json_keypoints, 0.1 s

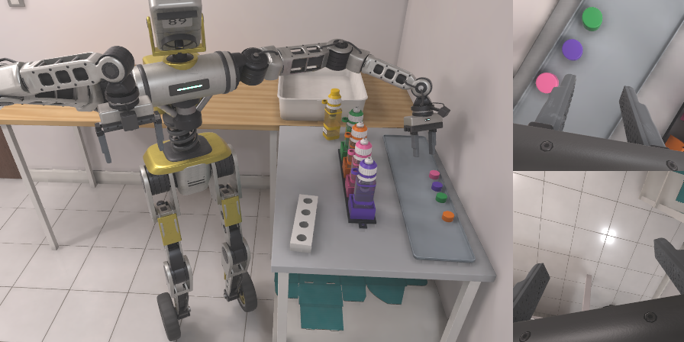R 348 -204 365, 0 0 -100, 0 100 0, 110. L 367 687 126, 41 -7 -91, -16 -99 1, 47. Base. Camera 1237 -276 903, -75 32 -58, 40 92 -2
{"right": {"points": [348.0, -204.2, 485.0, 348.1, -269.1, 364.9, 348.1, -139.1, 365.0]}, "left": {"points": [318.6, 695.6, 235.1, 362.0, 653.8, 126.0, 372.5, 720.0, 125.4]}, "base": [0.0, 0.0, 0.000]}

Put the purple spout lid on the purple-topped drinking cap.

{"right": {"points": [348.1, -204.1, 484.9, 348.1, -269.0, 364.9, 348.2, -139.0, 364.9]}, "left": {"points": [343.9, 699.1, 197.4, 404.1, 673.6, 91.4, 394.8, 740.0, 91.4]}}
